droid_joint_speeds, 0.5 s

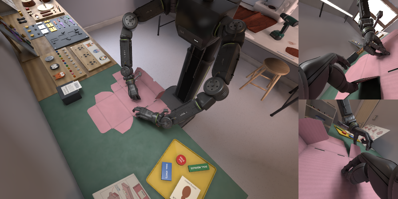R joints 80 18 -134 71 23 17 76, 518 -9 791, -11 26 -96, 48 86 18, 0, tips 13 41 99, 23 42 105, 4 35 99, -8 34 51, -18 33 46. L joints 66 31 -114 55 36 42 40, 600 105 835, 30 -57 -77, -35 68 -64, 49, tips 12 -8 104, 20 -70 106, 5 -70 105, -8 -34 56, -18 -33 50. Torso joints 767. Base. Camera 846 465 1629, -38 -42 -83, -77 63 4

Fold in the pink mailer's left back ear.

[0.00, 0.00, 0.00, 0.00, 0.00, 0.00, 0.00, 1.00, 0.000, 0.000, 0.000, 0.000, 0.000, 0.000, 0.000, 0.000, 0.000, 0.000, 0.000, 0.000, 0.000, 0.000, 0.000, 0.39, -0.36, -0.45, 0.01, -0.26, -0.18, 0.52, 0.41, 0.000, 0.000, 0.000, 0.000, 0.000, 0.000, 0.000, 0.000, 0.000, 0.000, 0.000, 0.000, 0.000, 0.000, 0.000, 0.000, 0.000, 0.000, 0.000]
